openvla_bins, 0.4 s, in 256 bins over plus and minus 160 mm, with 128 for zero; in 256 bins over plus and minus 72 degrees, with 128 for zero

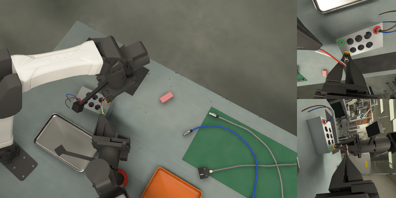R -136 53 890, 12 -89 45, 1 -45 -89, 0. L -125 1 958, 2 34 94, -56 -78 29, 9. Camera 962, 0 -35 -94

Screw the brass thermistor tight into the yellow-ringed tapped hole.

128 128 128 128 128 128 0 128 127 128 128 134 145 82
